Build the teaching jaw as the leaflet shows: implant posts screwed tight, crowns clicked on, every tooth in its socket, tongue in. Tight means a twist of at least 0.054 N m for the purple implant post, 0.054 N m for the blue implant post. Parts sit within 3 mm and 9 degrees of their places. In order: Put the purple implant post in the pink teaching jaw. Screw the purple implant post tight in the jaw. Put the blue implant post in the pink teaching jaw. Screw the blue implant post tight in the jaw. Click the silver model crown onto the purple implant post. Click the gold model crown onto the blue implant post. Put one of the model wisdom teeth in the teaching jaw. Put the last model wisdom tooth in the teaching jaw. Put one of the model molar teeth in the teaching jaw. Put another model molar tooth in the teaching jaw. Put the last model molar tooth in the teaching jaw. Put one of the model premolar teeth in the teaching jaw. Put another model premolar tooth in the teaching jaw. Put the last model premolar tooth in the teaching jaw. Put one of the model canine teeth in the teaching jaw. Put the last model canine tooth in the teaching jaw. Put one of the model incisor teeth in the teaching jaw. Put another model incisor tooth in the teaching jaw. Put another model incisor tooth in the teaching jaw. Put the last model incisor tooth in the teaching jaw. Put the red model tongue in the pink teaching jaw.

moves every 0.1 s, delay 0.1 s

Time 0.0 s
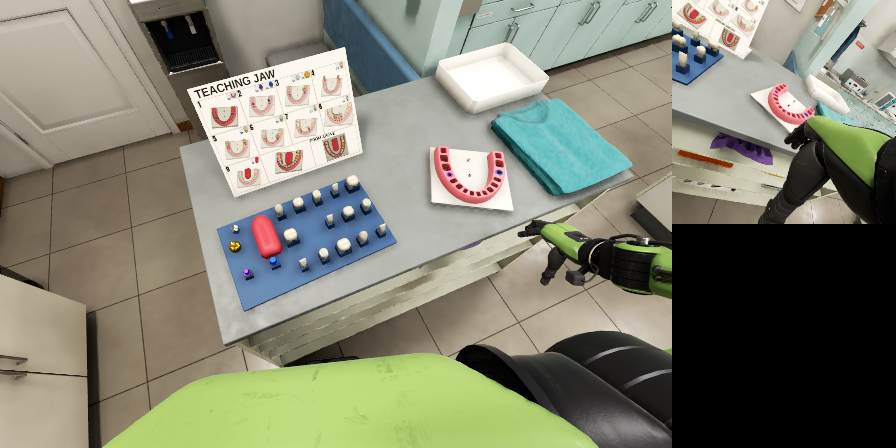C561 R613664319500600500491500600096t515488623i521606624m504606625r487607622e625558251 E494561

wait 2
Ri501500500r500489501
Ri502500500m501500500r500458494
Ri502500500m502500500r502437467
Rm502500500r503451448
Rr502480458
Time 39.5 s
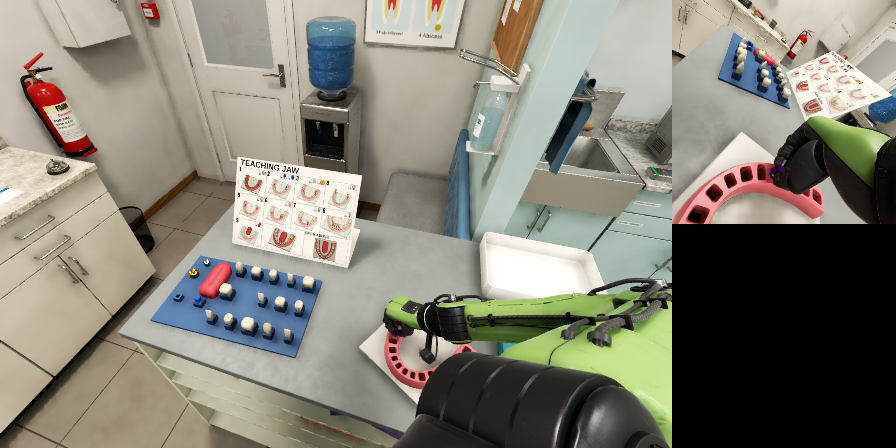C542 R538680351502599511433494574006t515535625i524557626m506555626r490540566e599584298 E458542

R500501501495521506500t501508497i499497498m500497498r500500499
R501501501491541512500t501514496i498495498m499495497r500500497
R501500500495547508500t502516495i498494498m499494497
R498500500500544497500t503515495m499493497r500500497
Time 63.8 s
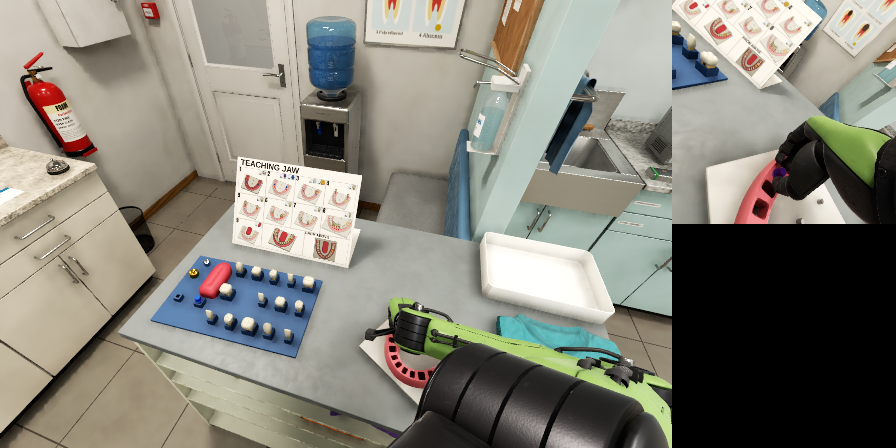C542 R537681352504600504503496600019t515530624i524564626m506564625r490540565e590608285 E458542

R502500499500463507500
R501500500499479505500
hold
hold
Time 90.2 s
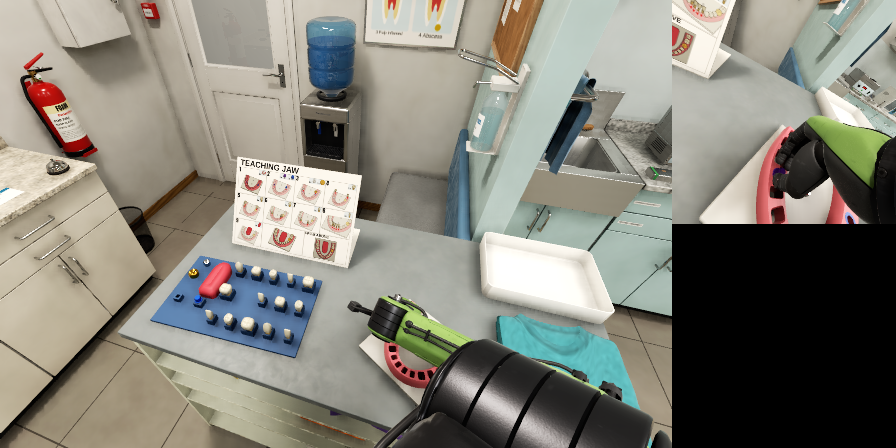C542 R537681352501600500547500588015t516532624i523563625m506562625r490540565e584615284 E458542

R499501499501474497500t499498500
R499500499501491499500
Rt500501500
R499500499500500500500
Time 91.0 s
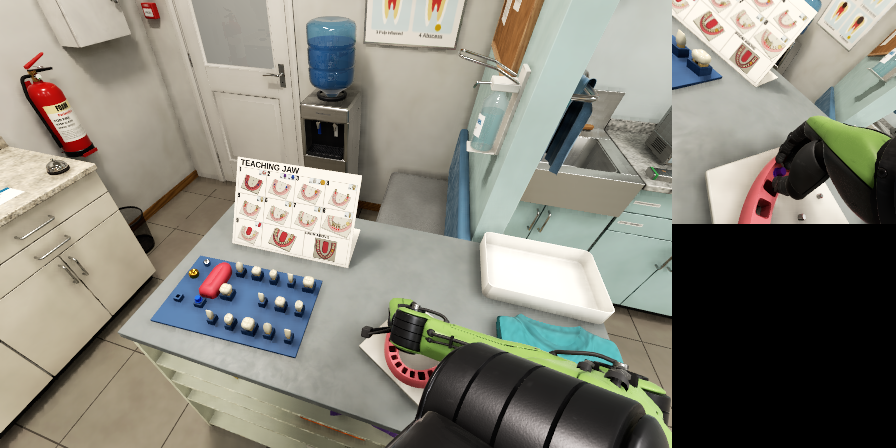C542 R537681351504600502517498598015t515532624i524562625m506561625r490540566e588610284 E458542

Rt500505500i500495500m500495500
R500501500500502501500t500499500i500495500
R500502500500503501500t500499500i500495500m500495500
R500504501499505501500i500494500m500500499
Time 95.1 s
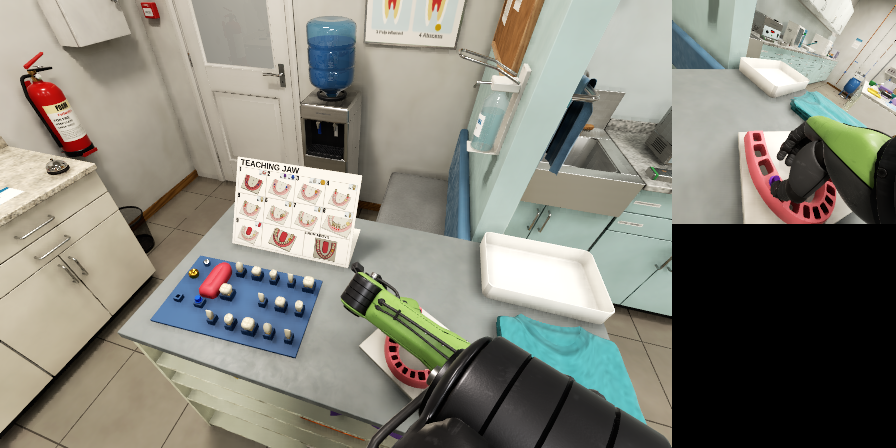C542 R538672352498598519600501508030t514524625i524569626m506569625r490540566e567625290 E458542

R520484520510464494500
R516494523504460491500
R510499523501459490500
R504501524499459489500
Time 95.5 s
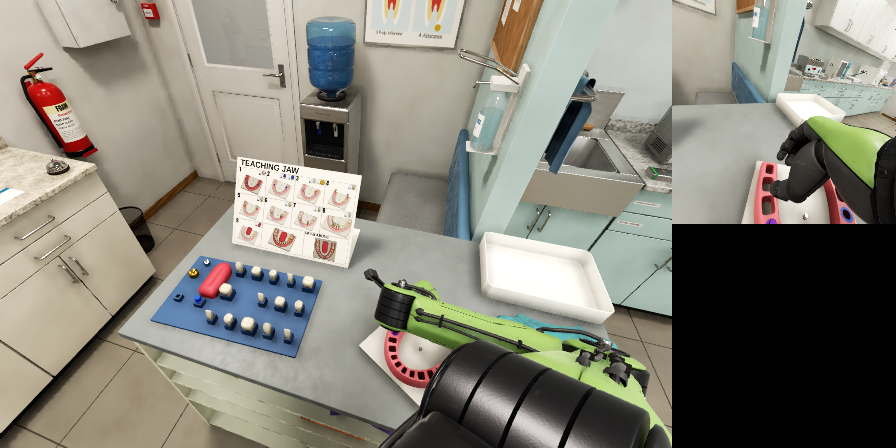C542 R545663361491595531580489558030t515524625i523569626m506569625r490540566e592600295 E458542

R498501525498460490500
R495500527498462492500
R494500528497464494500
R494500527497467496500
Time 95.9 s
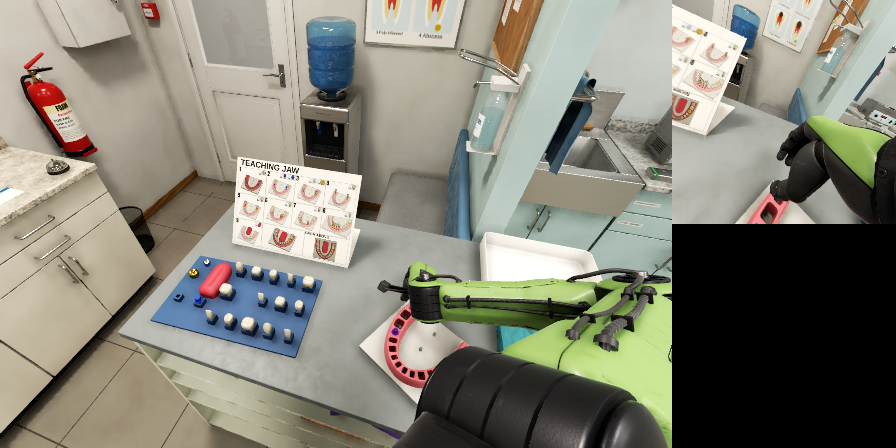C542 R545664372489597522532483593030t515524625i523569626m506569625r490540566e595579308 E458542

R495500525496469497500
R498499521496472499500
R502499516495474500500
R508500511494476501500
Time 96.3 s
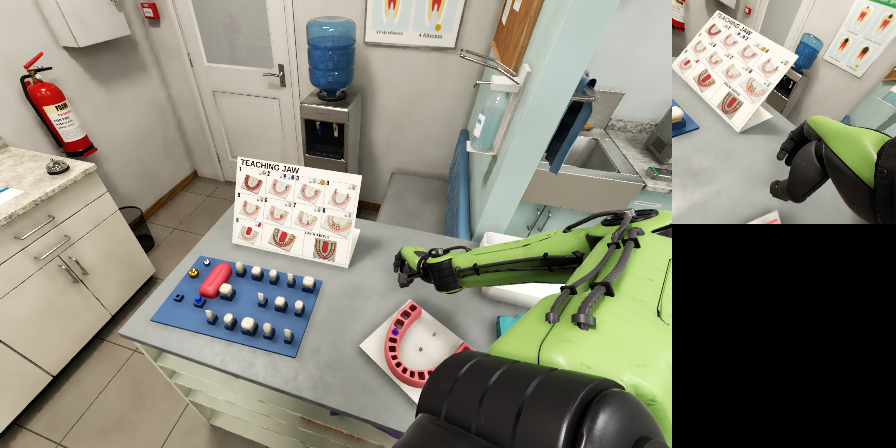C542 R543664381486598511492487599030t515524625i523569626m506569625r490540566e592569315 E458542

R514500505493478502500
R519500499492479503500
R525500492492481504500
R532500485491482504500
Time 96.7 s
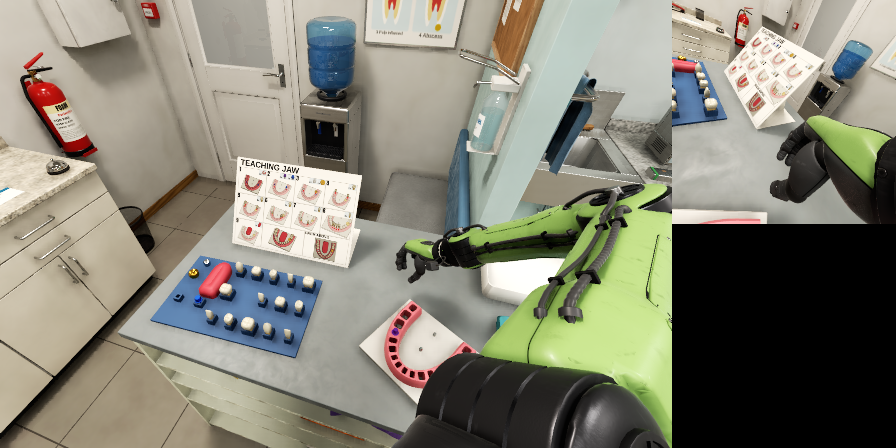C542 R549664383482598496459496591030t515524625i523569626m506569625r490540566e590564319 E458542

R540500478491483504500
R545500472492485505500
R548500467493487506500
R548499464495489506500
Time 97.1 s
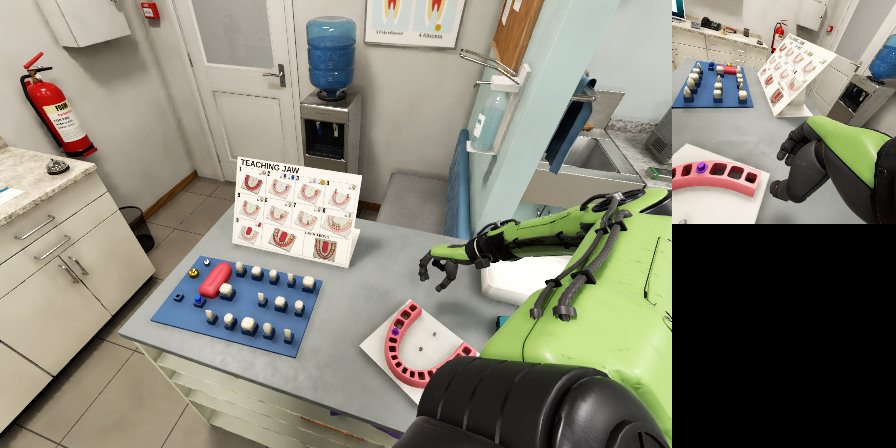C542 R565664373479595479438503578030t515524625i523569626m506569625r490540566e591566317 E458542

R543499465498491505500
R535499469499494504500
R523499477500496503500
R510499489
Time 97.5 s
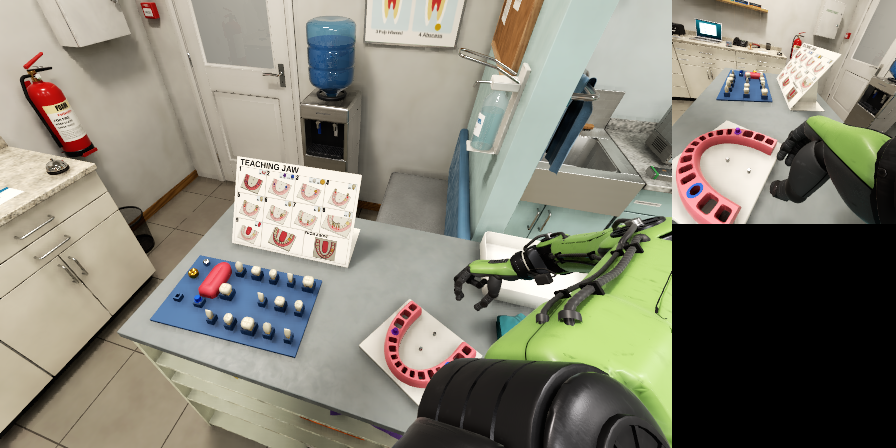C542 R585663358474592472427500568030t515524625i523569626m506569625r490540566e596571309 E458542

hold
hold
B500500501
B500500509
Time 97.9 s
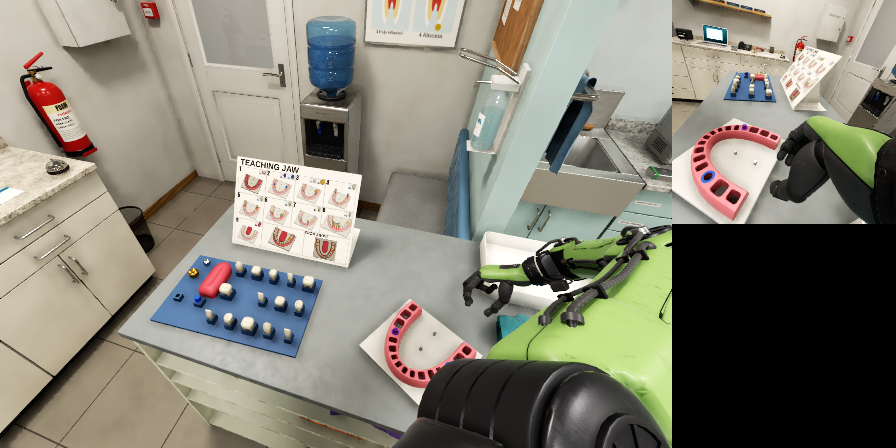C542 R587663356474592472426500567030t515524625i523569626m506569625r490540566e597571308 E458542

B501500525
R498499500 B502500542
B502500556
B502500564
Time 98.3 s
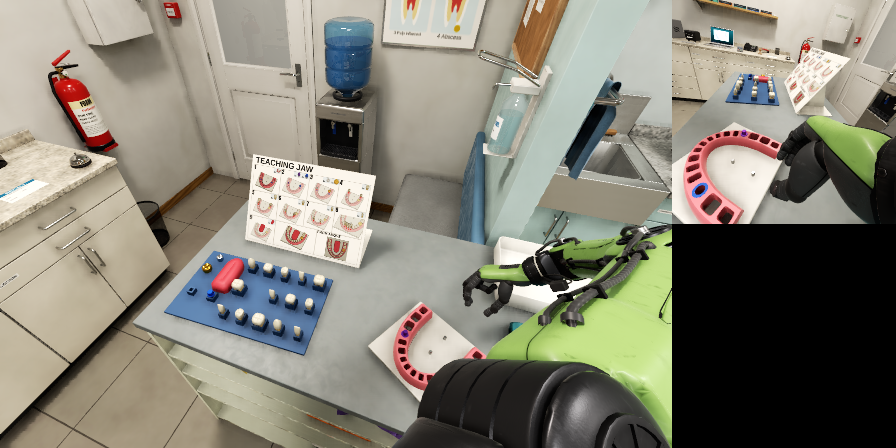C542 R586663356474592472426499568030t515524625i523569626m506569625r490540566e594571311 E458542

R498500501 B502500567
B502500564
B502500556
B502500543
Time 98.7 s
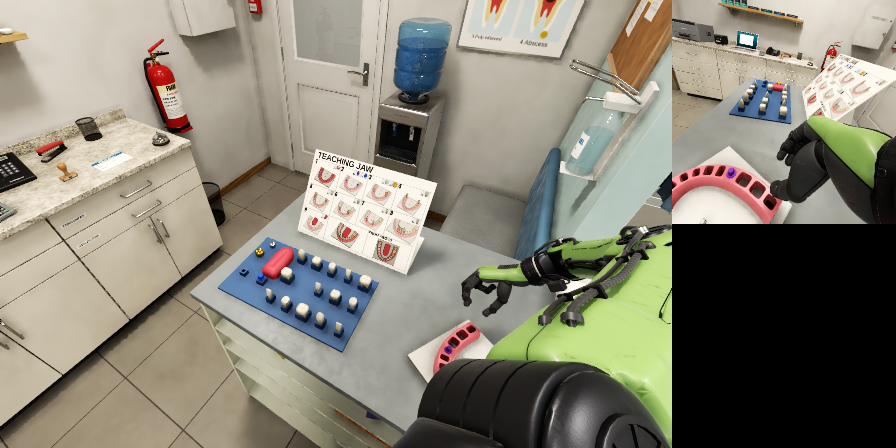C542 R586663356474592472426500568030t515524625i523569626m506569625r490540566e595571310 E458542

R501500499 B501500528
B501500512
R503500498 B506500509
B515500520
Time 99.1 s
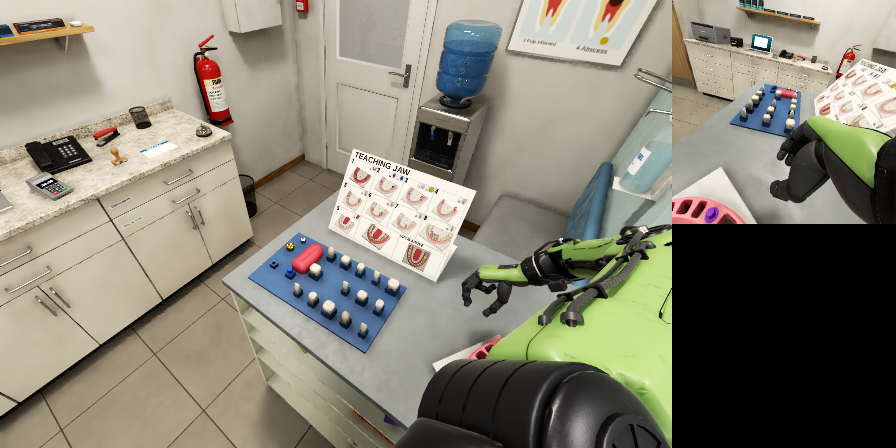C542 R586663356474592472426500568030t515524625i523569626m506569625r490540566e596571309 E458542

R498500502 B524501536
B532501551
B538502560
R496500501 B543503568
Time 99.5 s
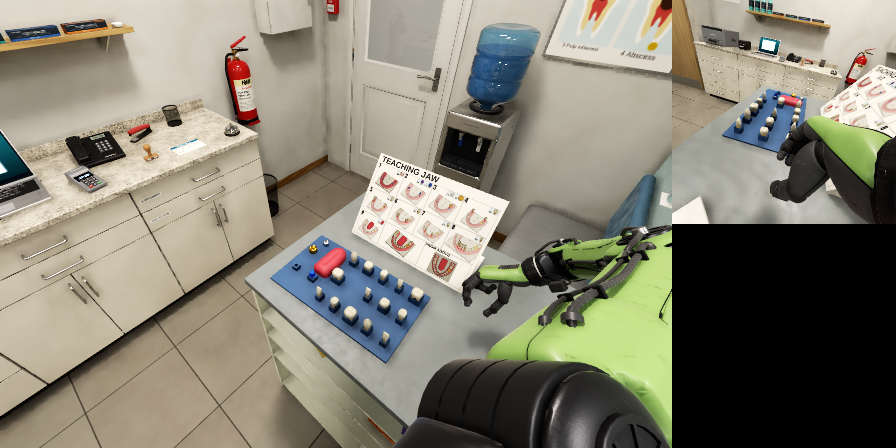C542 R586664357474592472426499568030t515524625i523569626m506569625r490540566e595572309 E458542

R498499499 B547503573
B548503573
B547503572
B544503569
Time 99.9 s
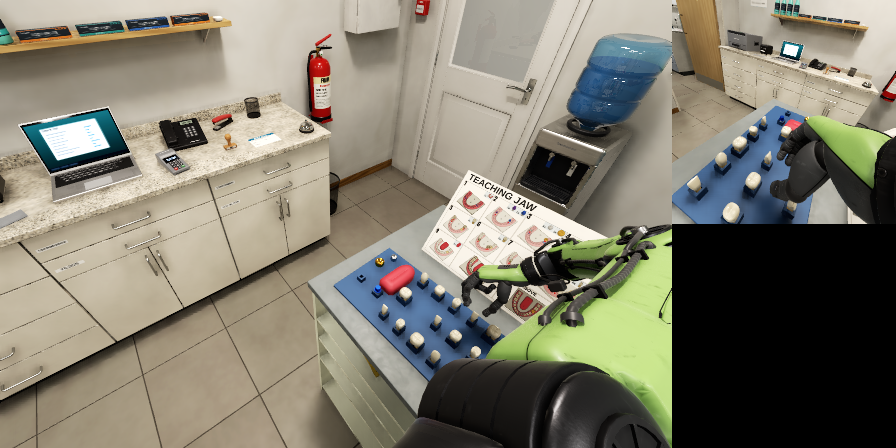C542 R586663356474592472426500568030t515524625i523569626m506569625r490540566e592571313 E458542

B540503561
B533502550
R502499497 B524501536
B515501523
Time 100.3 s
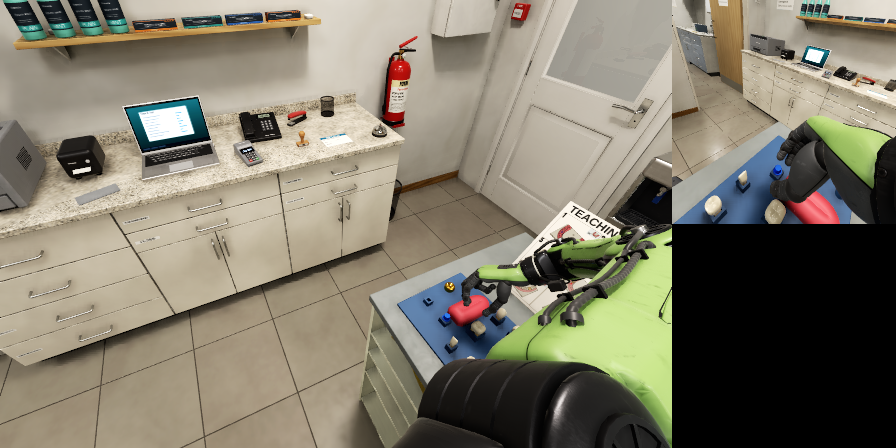C542 R587663356474592472426500568030t515524625i523569626m506569625r490540566e596571309 E458542

B507501510
R504500497
hold
hold
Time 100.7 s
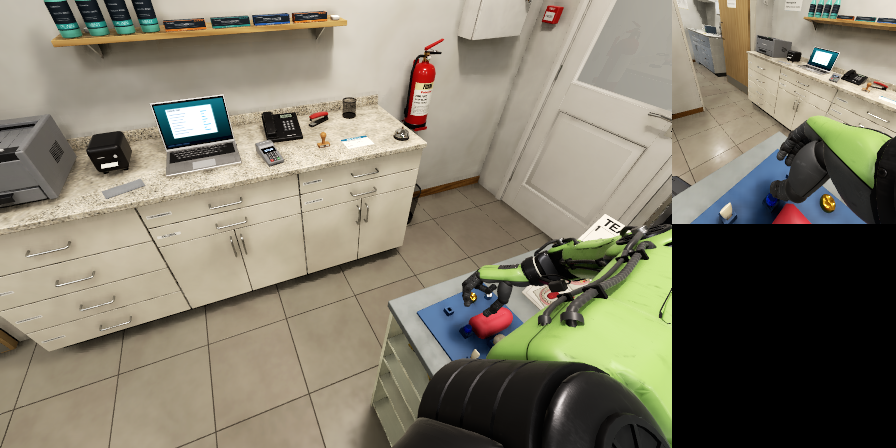C542 R587664356474592472426500568030t515524625i523569626m506569625r490540566e597571308 E458542

hold
hold
R498519498506499494500 B500500500
R497537495513499489500
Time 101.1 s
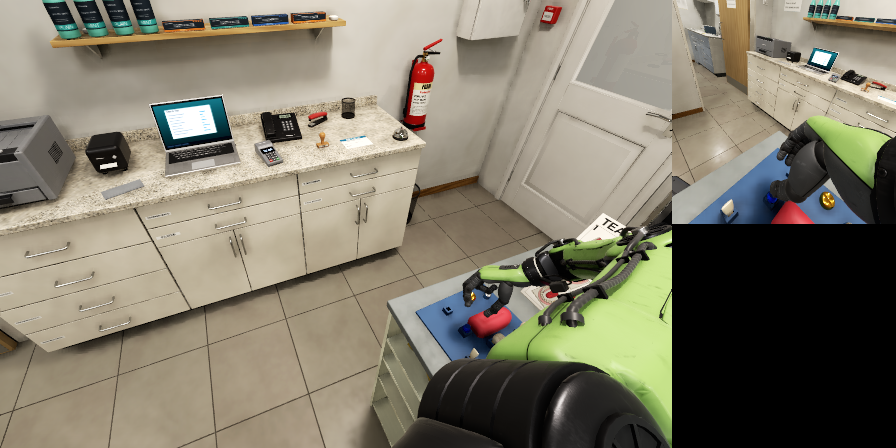C542 R587663356474592472426500568030t515524625i523569626m506569625r490540566e597571308 E458542

R497542493515500486500
R498537496514500486500
R498528498512500489500
R498520499509501492500
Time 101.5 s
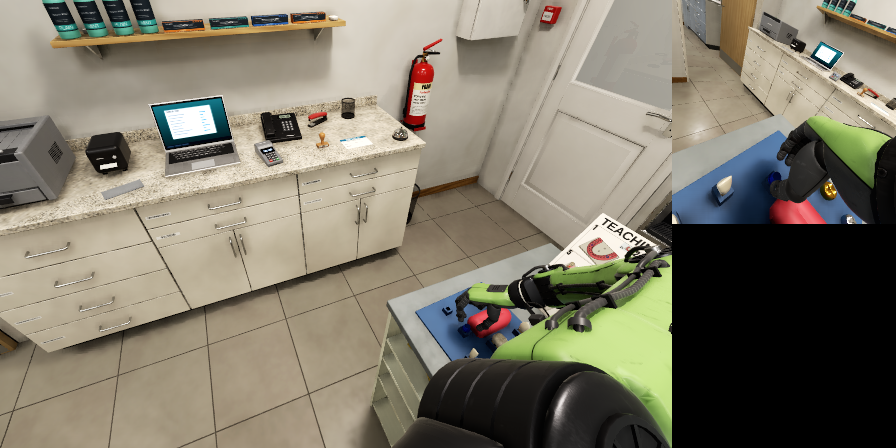C542 R586680355492599491426500567030t515524625i523569626m506569625r490540566e599576303 E458542

R499511500505501496500
hold
hold
hold
